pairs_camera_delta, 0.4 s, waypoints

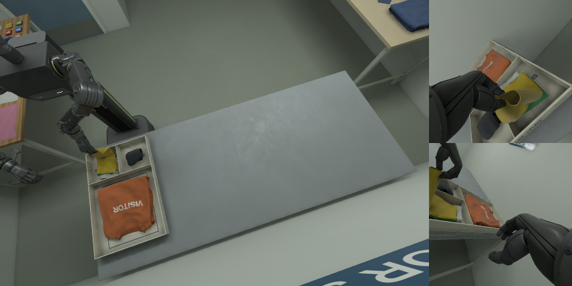R -967 183 1068, 39 48 78, 79 26 -56, 34, tips 12 16 105, 18 63 105, 3 63 105, -11 63 102, -23 65 92. L -718 38 1136, 17 26 95, -24 -92 30, 0, tips 9 -37 104, 19 -43 106, 3 -51 106, -10 -57 102, -23 -64 92. Base. Camera 1187, -7 -35 -93

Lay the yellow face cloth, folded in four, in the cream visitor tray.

R: position x=+0 y=+0 z=+0 rotation rx=+0.1 ry=-0.3 rz=+0.0 grip=+1 thumb thumb_x=+0 thumb_y=+0 thumb_z=+0 index index_x=+0 index_y=+0 index_z=+0 middle middle_x=+0 middle_y=+0 middle_z=+0 ring ring_x=+0 ring_y=+0 ring_z=+0 little little_x=+0 little_y=+0 little_z=+0 | L: position x=-4 y=-3 z=+30 rotation rx=+0.8 ry=+1.1 rz=+0.8 grip=+1 thumb thumb_x=+4 thumb_y=-11 thumb_z=-4 index index_x=-2 index_y=+9 index_z=-4 middle middle_x=+0 middle_y=+0 middle_z=+0 ring ring_x=+0 ring_y=+0 ring_z=+0 little little_x=+0 little_y=+0 little_z=+0 | base forward=+0 left=+0 turn_left=+0.0
